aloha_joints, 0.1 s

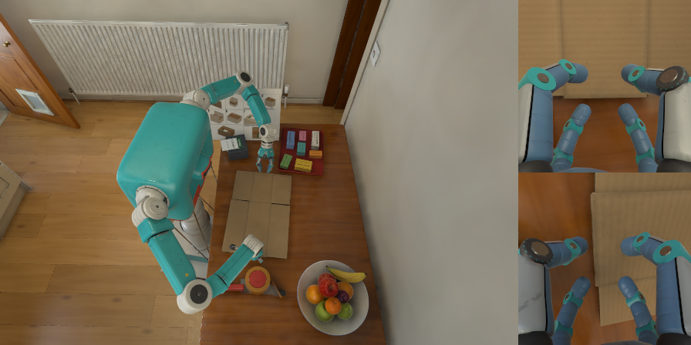R joints 54 58 -76 109 74 -62 13, 391 -220 800, -1 21 -98, 66 73 16, 44, tips 0 -29 123, 28 0 123, 0 28 123, -29 0 123. L joints 39 69 -65 114 -94 49 -88, 362 238 810, 2 -48 -88, -67 -66 35, 44, tips 0 29 123, 29 0 123, 0 -29 123, -28 0 123. Torso joints 466. Base. Camera 478 -665 2129, -9 55 -83, 98 17 1
[0.689, 1.198, -1.136, 1.982, -1.642, 0.852, -1.530, 0.35, 0.000, 0.029, 0.123, 0.029, 0.000, 0.123, 0.000, -0.029, 0.123, -0.028, 0.000, 0.123, 0.940, 1.016, -1.318, 1.906, 1.297, -1.087, 0.230, 0.35, 0.000, -0.029, 0.123, 0.028, 0.000, 0.123, 0.000, 0.028, 0.123, -0.029, 0.000, 0.123, 0.466, 0.000, 0.000, 0.000]

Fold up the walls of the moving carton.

[0.684, 1.198, -1.138, 1.978, -1.642, 0.848, -1.537, 0.35, 0.000, 0.029, 0.123, 0.029, 0.000, 0.123, 0.000, -0.029, 0.123, -0.028, 0.000, 0.123, 0.933, 1.009, -1.320, 1.897, 1.290, -1.080, 0.226, 0.35, 0.000, -0.029, 0.123, 0.028, 0.000, 0.123, 0.000, 0.028, 0.123, -0.029, 0.000, 0.123, 0.466, 0.000, 0.000, 0.000]
